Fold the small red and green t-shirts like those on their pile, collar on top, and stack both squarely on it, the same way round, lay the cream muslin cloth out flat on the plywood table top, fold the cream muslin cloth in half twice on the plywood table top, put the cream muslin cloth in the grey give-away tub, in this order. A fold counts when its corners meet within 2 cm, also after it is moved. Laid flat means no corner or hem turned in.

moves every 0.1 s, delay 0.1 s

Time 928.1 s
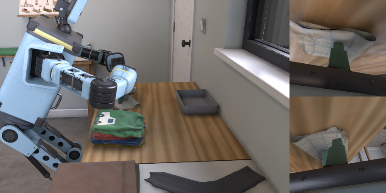C522 R468644589479586545409499458000e463594489 L472652615521587455591500541000e434614712

R496499507 L498489505
R496500508 L497487506
R495501510 L496485511
R494501512 L495484517
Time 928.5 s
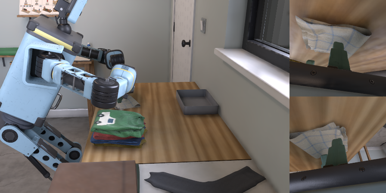C522 R466644593479586545409499458000e465594492 L471646619521587454591500541000e433611715

R493502514 L494482522
R493503514e508499513 L494482526
R494504511e506500510 L494484526501500501500
R496504508 L494486525
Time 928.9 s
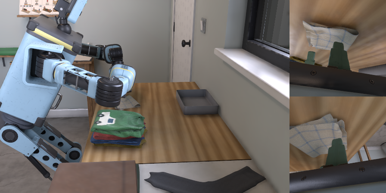C522 R464645598479587545409499458000e468595497 L469639629521587455591500542000e428606723

R496505505 L495488524503500502500
R498506504 L496490523504500502500
R498507503 L497493521504500502500
R498508502 L498494519504500502500
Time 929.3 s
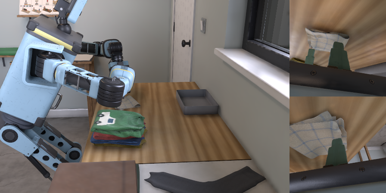C522 R463648600478586545409499458000e469596499 L467635639519589459591500542000e423602728

R499507501 L498495517503500502500
R500506500 L498497515503500502500
R500504498 L499499509
R501502496 L500499503
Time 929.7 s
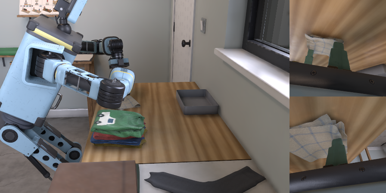C522 R462650600478586545409499458000e468598499 L466633645516591463591501542000e421599731

R501501494
R501501493
R501501492
R501501492
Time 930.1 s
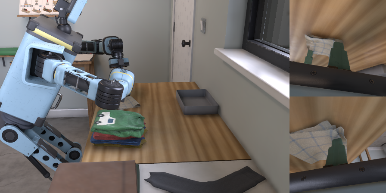C522 R463651597479586545409499458000e467598496 L466633645516591463591501542000e421599731

R501501493
R501501493
R501501494
R501500495
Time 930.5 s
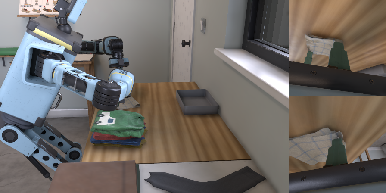C522 R463651594479586545409499458000e465598493 L466633645516591463591501542000e421599731

R501500497
hold
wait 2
R500502500
R500504500
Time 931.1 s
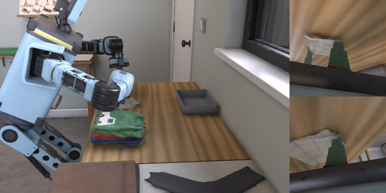C522 R463651594479586545409499458000e465598493 L466633645516591463591501542000e421599731

R500504500
R500502501
R500502501
hold
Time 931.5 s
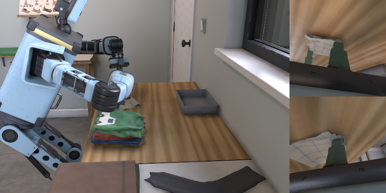C522 R463653594479587545409499458000e465598493 L466633645516591463591501542000e421599731

R500501501
R499501501
R499502501
hold
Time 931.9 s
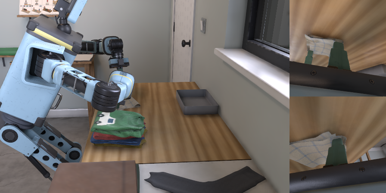C522 R463653594479586545409499458000e465598493 L466633645516591463591501542000e421599731

hold
hold
R500501500
hold
hold
R500502500
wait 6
R500501500
hold
hold
R500498499
R501494497
R502490496500501499500
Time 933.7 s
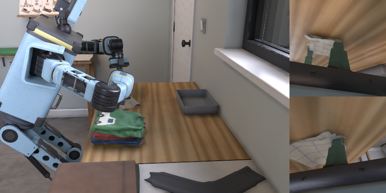C522 R464652594479586545409499458000e464598493 L466633645516591463591501542000e421599731

R501489495499501498500
R500489494499500496500
R500489493499500493500
R499488493498501492500
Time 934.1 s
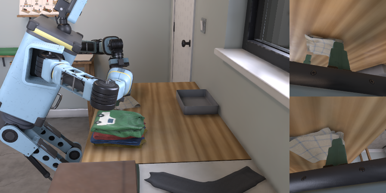C522 R464647591484588545409505459000e463595490 L466633645516591463591501542000e421599731

R497488493498501492500
R495490493498500493500
R495491493498500493500
R495492493498500494500
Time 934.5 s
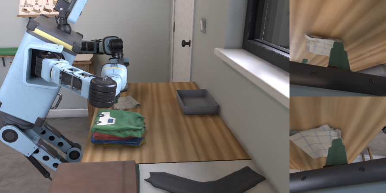C522 R462642588495591542410514460000e462592488 L466633645516591463591501542000e421599731

R495494495499500495500
R497497497499500497500
R499499499
hold
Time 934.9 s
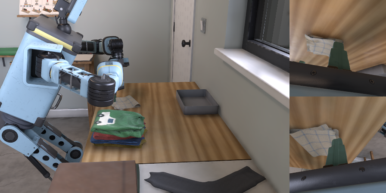C522 R461641587499591540410517459000e462590487 L466633645516591463591501542000e421599731

hold
B496500500
B484501500
B468502500
B455502500
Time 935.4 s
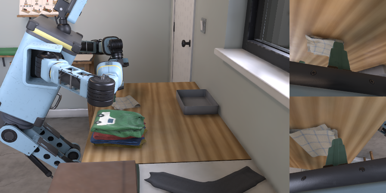C522 R457641586499591540410517459000e455590487 L463634644516591463591501542000e414599730

L496498499500500499500 B448502500
Le500496501 B449502500
B457502500
B471501500
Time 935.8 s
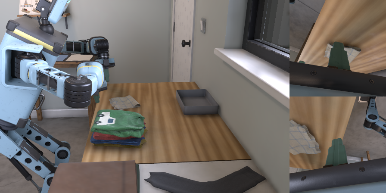C522 R435640583499591541410517459000e434590483 L440633641517591463591500542000e393598727

B488501500
hold
hold
hold
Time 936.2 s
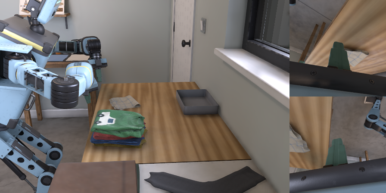C522 R430641582499591540410517459000e431591483 L436633641517591463591500542000e390598727

hold
hold
R500500500
hold
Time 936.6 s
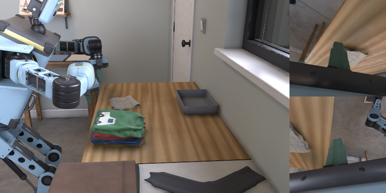C522 R430641582499591540410517459000e431590483 L436633640517591463591500542000e390598727

hold
R507501500499501497510
R514501500499501494509
R518502501499502492500
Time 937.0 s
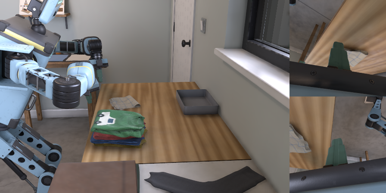C522 R432641582502592540410520460007e432590484 L436633640517591463591500542000e390598727

R520503502498502491506
R521504503498502491500
R521504504498503490511
R520504504498503489500
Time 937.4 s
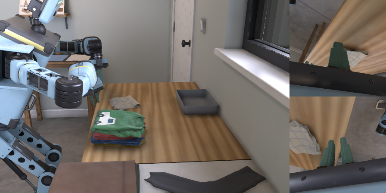C522 R441642583515592537413530462019e434591486 L436633640517591463591500542000e390598727

R519505505498503488505
R517506506498503488500
R515506508497503488503e510503516
R513507509497504489500
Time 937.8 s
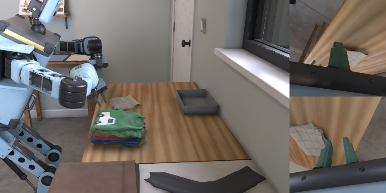C522 R448644585532589533417544464027e437593492 L436633640517591463591500542000e390598727

R511509510497505489500
R509509510496505490500
R509508511496504490503
R511507510498503493500
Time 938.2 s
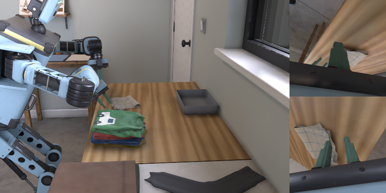C522 R453648590548584525423554467030e442597502 L436633640517591463591500542000e390598727

R511506508
R512505506
R510504505500500500500
R507502503
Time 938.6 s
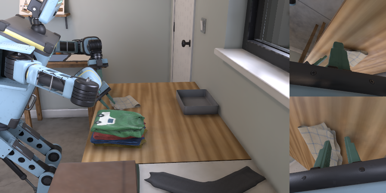C522 R458650593552582523425557467030e443599505 L436633640517591463591500542000e390598727

hold
hold
hold
R503500500
R507500501
